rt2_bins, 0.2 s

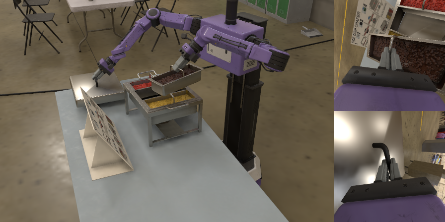R 687 -480 136, 73 -23 -65, 62 -19 76, 11. L 524 123 373, 60 -29 -74, -79 -6 -62, 7. Base. Camera 1472 1359 1092, -50 -69 -52, -81 59 -2

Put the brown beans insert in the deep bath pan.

0 128 128 128 128 128 128 255 130 91 122 128 128 108 255 128 128 128
